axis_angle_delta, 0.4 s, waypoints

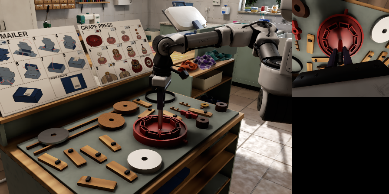R 643 -11 1015, 0 0 -100, -42 91 0, 17. Base. Camera 94 712 1412, 61 -70 -37, -75 -66 2

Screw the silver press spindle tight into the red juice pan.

position: 0.0 -0.1 -0.1; rotation: 0.00 0.00 -1.00 52.8; gripper: 0.0
base: -0.1 0.0 0.0
